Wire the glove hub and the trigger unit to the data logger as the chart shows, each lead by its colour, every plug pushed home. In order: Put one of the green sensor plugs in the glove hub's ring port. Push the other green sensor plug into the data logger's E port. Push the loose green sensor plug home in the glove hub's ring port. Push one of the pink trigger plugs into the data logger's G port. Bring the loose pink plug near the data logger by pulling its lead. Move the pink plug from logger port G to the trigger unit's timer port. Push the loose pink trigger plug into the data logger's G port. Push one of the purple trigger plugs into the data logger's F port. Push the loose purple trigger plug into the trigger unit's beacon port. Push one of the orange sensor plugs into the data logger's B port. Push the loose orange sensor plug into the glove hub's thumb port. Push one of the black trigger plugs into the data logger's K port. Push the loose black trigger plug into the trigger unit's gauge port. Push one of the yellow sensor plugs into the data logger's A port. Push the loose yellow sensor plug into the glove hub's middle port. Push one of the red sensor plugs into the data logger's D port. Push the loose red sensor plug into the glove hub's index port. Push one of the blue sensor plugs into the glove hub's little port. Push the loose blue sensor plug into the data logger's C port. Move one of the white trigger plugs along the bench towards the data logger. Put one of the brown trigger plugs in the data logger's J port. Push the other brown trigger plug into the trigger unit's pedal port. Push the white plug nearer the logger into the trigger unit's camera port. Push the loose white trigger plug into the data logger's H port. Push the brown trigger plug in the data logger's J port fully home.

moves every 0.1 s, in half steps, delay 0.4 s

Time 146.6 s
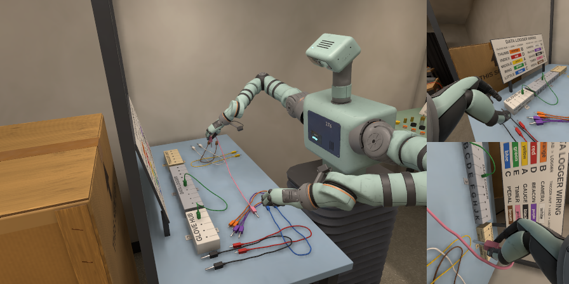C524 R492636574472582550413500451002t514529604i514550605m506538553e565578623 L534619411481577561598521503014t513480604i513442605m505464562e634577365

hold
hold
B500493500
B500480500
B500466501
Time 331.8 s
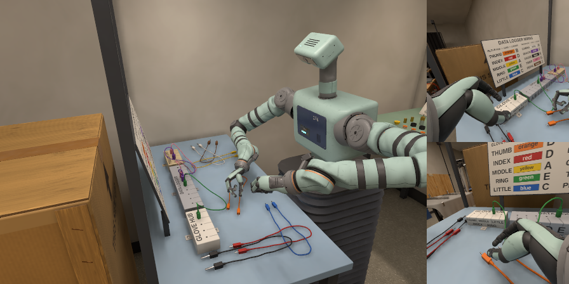C524 R517660487514564425402500482006t513526604i513552605m505537563e530635599 L529619427481577561598521504014t513480604i513442605m505464562e630577382

R508518510500524500500e549550482
R505518507501514502500e539534490
R503510503e520516496
Re506504500
hold
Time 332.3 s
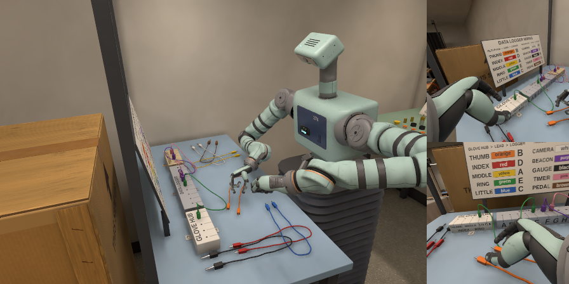C524 R519660490491565424401500512013t512521604i512557605m505537563e542649593 L529619427481577561598521504014t513480604i513442605m505464562e630577382

hold
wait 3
R498504496
R497512486
R496522474500498500500
R497532467
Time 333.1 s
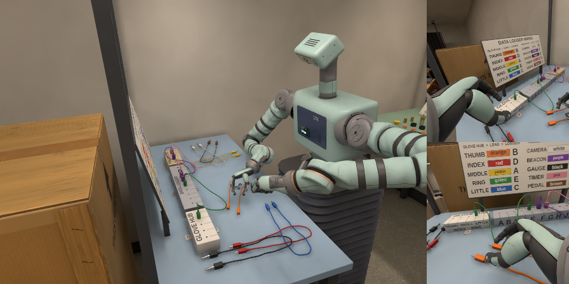C524 R519662490489565425401500515014t512521604i512557605m505537563e545652592 L529619427481577561598521504014t513480604i513442605m505464562e629577382

R498534468
R496530476500498500500e493502479
R499526487e491498489
R499520498
R501512502
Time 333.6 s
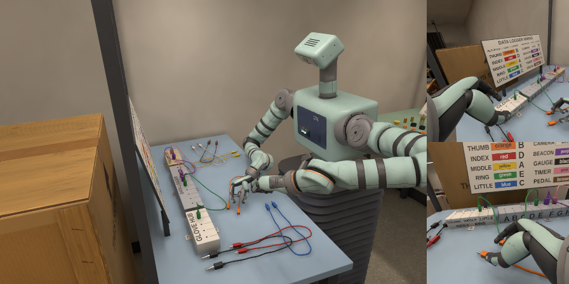C524 R518670482489565425401499514014t512521604i512557605m505537563e545653586 L529619427481577561598521504014t513480604i513442605m505464562e629577382

R502506504
R503502501
hold
R501498502
Rt499499500
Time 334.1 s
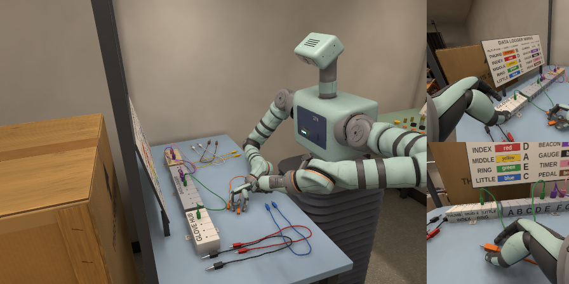C524 R517675480490565425401499513013t513521604i512557605m505537563e545654585 L529619427481577561598521504014t513480604i513442605m505464562e630577382

Rt499503500i500499500
Rt499505500i500496500
hold
Rt499505500i500496500
Rt499504500i500496500
Rt499504500i500496500
Rt499505500i500496500
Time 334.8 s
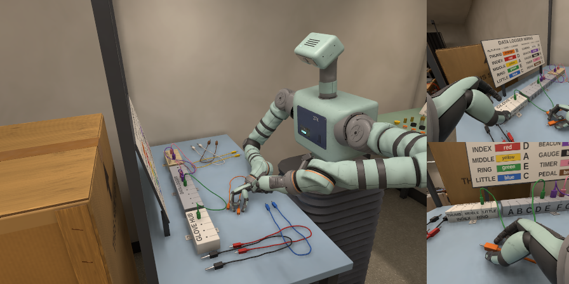C524 R517675480490565425401500513009t514524605i513555605m505537563e545654584 L529619427481577561598521504014t513480604i513442605m505464562e629577382

Rt499505500i501496500
Rt499501500i500499500
Rt499508497i501492497m500500499
Rt500515494i502485494m500500497
Rt500514494i502487495
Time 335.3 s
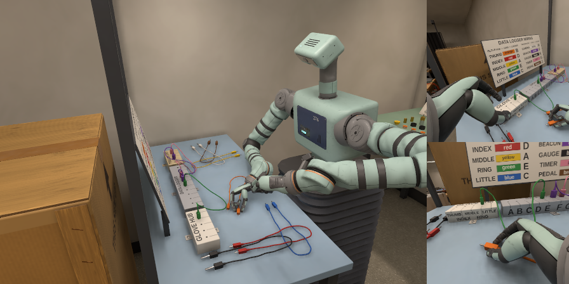C524 R517675480490565425401500513002t514529605i513551606m505537563e545654584 L529619427481577561598521504014t513480604i513442605m505464562e629577382

Rt499508497i501493498m500500497
R501490502m500500497
R501478502
R501464502t501508497m500500497
R499452503502498499500e487492495
R493448505508492499500e468478496
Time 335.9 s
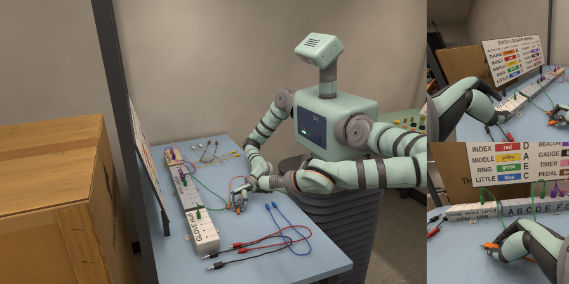C524 R517675480490565425401500513001t513530604i513550605m505537559e545654584 L529619427481577561598521504014t513480604i513442605m505464562e629577382

R483448507517484499500t501507498i501492497m500500498e451464496
R472450511530474500500e431442500
R465452514539464501500t501509497i502490496m500500498
R460452514544460501500t501512496i502489496m500500498
R460454514545458505500t501514495i502487495
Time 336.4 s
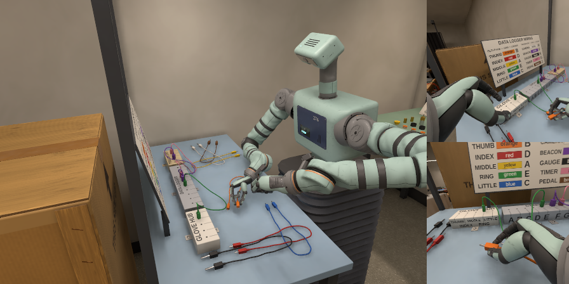C524 R516664481494568427400500509001t513530604i513550605m505537556e538649584 L529619427481577561598521504014t513480604i513442605m505464562e629577382

R462460513543458510500t502516494i503485494m500501498
R464470513543458515500t502518493i503484493
R468480511542458517500t502519493i503483493
R470488512541460520500t502516494i502484493
R470492512538460523500t501514495i501486495
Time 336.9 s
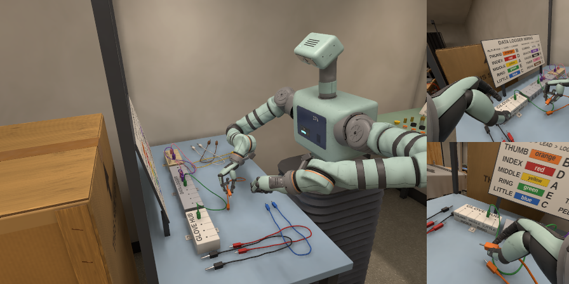C524 R506653485511591460404499473001t514530604i513549605m505537553e519626582 L529619427481577561598521504014t513480604i513442605m505464562e630577382

R470494512535458527500t502512496i500488495
R472496511534458529500t502514495i499485494
R472496511531460533500t503512496i501487495
R473496513528460536500t502514494i502486494
R474498515526460537500t501513496i502488496
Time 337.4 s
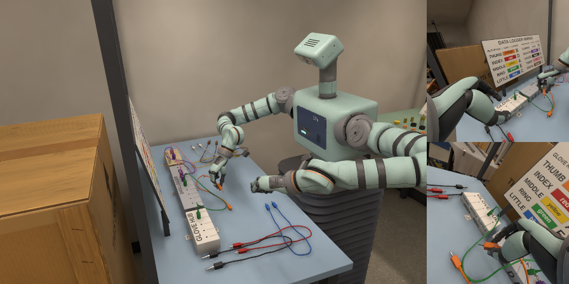C524 R497650489499600501422500437001t513531604i516550605m505538552e512613578 L529619427481577561598521504014t513480604i513442605m505464562e630577382

R470500512522462537500t500511496i501490496
R464502508517464536500t500507498i501493498
R452506500512472530500t500508497i501492497
R442512491507480521500t500510496i502489496
R448516489503486514500t500512495i502487495
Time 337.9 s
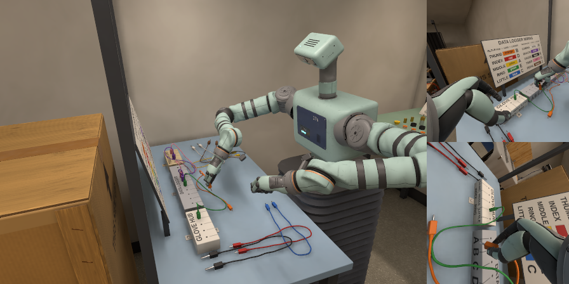C524 R487650493462590521452500412001t515530604i513549605m505538552e511609579 L529619427481577561598521504014t513480604i513442605m505464562e630577382

R459516491502490510500t501515495i503486495
R474512494t501516494i503484493
R488508498t501518493i503482492e499498492
Rt500515495i502484494
Rt499509497i500490496
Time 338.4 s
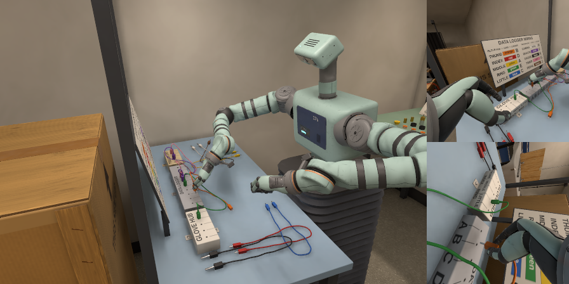C524 R473653491439577518472501404001t515530604i513549605m505538552e511610578 L529619427481577561598521504014t513480604i513442605m505464562e630577382

Rt500507498i499492497
Ri500492497
hold
hold
hold
